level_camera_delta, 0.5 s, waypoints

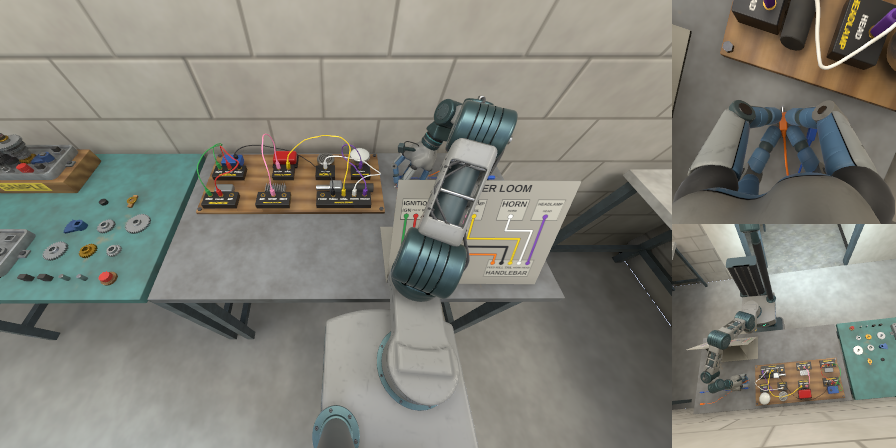R 234 653 616, -35 93 -11, 41 26 87, 17, tips 0 -17 156, 16 0 156, 0 19 157, -20 0 157. Base. Head 2 56. Camera 1536, 0 83 56, 100 0 0

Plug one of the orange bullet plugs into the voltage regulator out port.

R507470502500500500497t500500500i500500500m500496499r503500499 B500500500
